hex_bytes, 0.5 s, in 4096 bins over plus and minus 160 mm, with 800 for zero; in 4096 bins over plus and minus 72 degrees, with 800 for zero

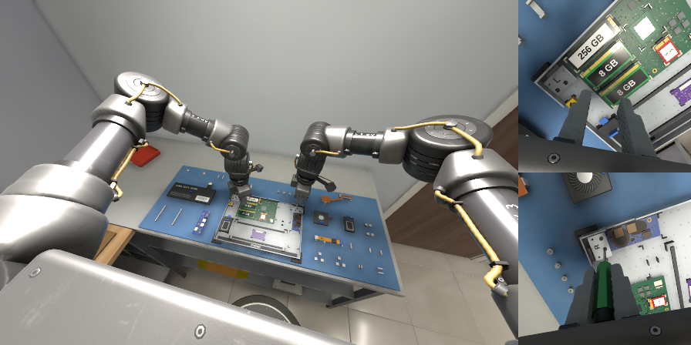R 159 574 381, 0 100 0, -32 0 -95, 16. L -68 597 394, 0 100 0, 37 0 -93, 30. Base. Head 14 48. Camera 695, 0 74 67, 100 0 0

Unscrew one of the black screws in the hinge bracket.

80080683C7FF802A16FFF800800800800800800B9D800800800800800
